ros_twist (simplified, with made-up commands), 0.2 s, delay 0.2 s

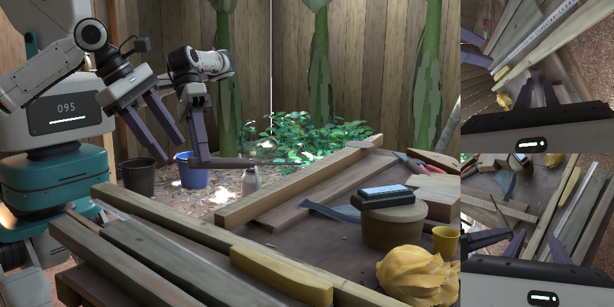R 567 4 211, 34 38 -86, 30 -91 -29, 58. L 526 131 148, 49 -24 -84, -75 37 -54, 26. Camera 1293 -556 449, -68 69 -27, 72 70 -3

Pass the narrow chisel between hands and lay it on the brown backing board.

right_twist: {linear: {x: 0.000, y: -0.002, z: -0.001}, angular: {x: 0.00, y: 0.00, z: 0.00}}
right_gripper: {position: 0.061}
left_twist: {linear: {x: 0.020, y: 0.109, z: -0.010}, angular: {x: 0.16, y: 0.18, z: 0.62}}
left_gripper: {position: 0.000}
